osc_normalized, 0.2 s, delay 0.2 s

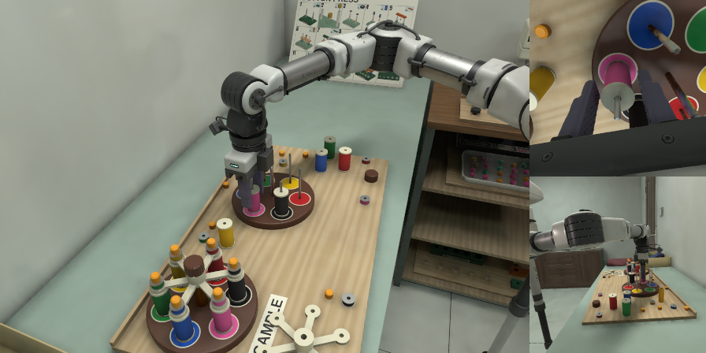R 739 186 68, 0 1 -100, 0 -100 -1, 42. Base. Camera 406 742 576, 39 -71 -58, -89 -45 -5

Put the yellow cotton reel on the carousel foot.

[0.002, 0.067, 0.205, -0.013, -0.005, 0.000, 0.18, 0.000, 0.000, 0.000]
